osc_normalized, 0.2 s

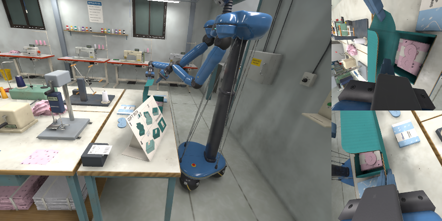R 635 -260 1014, 5 61 -79, 100 -7 0, 6. L 534 -131 1071, 64 -4 -77, -77 5 -64, 0. Base. Camera 431 1356 1487, 0 -90 -44, -100 -3 7

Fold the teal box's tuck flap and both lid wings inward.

[0.000, 0.000, 0.000, 0.000, 0.000, 0.000, 0.99, 0.000, 0.000, 0.000, 0.000, 0.000, 0.000, 0.99, 0.000, 0.000, 0.000]
